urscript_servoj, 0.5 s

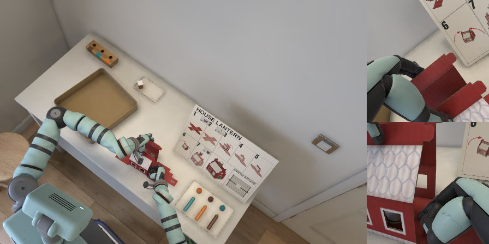R joints 56 41 -52 103 56 -44 89, 539 21 11, -11 74 -66, 99 15 0, 0, tips 18 37 68, 14 40 105, 5 36 63. L joints 96 53 -73 109 82 -95 125, 576 77 121, 7 -16 -98, -98 -20 -4, 62, tips 13 -2 104, 17 -76 106, 3 -77 105. Torso joints 161. Base. Camera 233 -330 1549, 35 24 -91, 68 -73 7
servoj([0.9750, 0.7113, -0.8990, 1.8038, 0.9747, -0.7738, 1.5532]) # right
rq_move(255) # right
set_thumb([0.018, 0.037, 0.068]) # right
set_index([0.014, 0.040, 0.105]) # right
set_middle([0.005, 0.036, 0.063]) # right
servoj([1.6790, 0.9235, -1.2766, 1.9109, 1.4315, -1.6660, 2.1895]) # left
rq_move(57) # left
set_thumb([0.013, -0.002, 0.104]) # left
set_index([0.017, -0.076, 0.106]) # left
set_middle([0.003, -0.077, 0.105]) # left
set_torso([0.161])
set_base([0.000, 0.000, 0.0000])

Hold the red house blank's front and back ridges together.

servoj([0.9740, 0.7067, -0.9058, 1.7898, 0.9738, -0.7729, 1.5467]) # right
set_index([0.010, 0.054, 0.107]) # right
servoj([1.7144, 0.9445, -1.3129, 2.0429, 1.4530, -1.7271, 2.3339]) # left
rq_move(142) # left
set_thumb([0.013, -0.016, 0.104]) # left
set_index([0.017, -0.062, 0.106]) # left
set_middle([0.003, -0.062, 0.105]) # left
